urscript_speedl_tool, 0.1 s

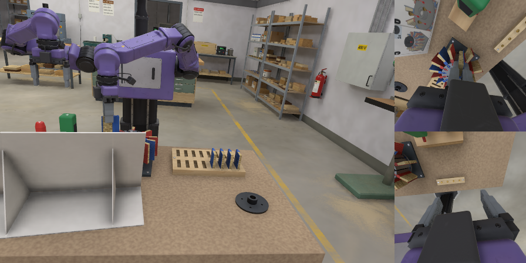R -522 226 952, 0 100 0, -98 0 -19, 94. L -285 312 860, 0 100 0, -50 0 86, 11. Base. Camera 515, 4 36 93, 99 -10 0

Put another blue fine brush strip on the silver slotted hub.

speedl(in_tool([0.000, 0.000, 0.000, 0.00, 0.00, 0.00]), a=5) # right
rq_move(0) # right
speedl(in_tool([-0.008, 0.002, 0.097, 0.00, 0.00, 0.00]), a=5) # left
rq_move(255) # left
set_base([0.000, 0.000, 0.00])
